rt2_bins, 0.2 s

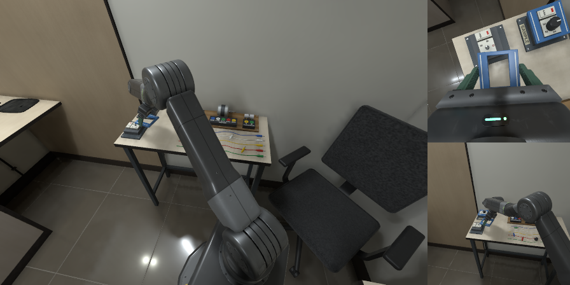R 413 677 92, -2 46 -89, 100 5 0, 90. Camera -96 38 650, 64 30 -71, 43 -90 0

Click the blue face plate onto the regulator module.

0 115 158 126 129 127 149 68
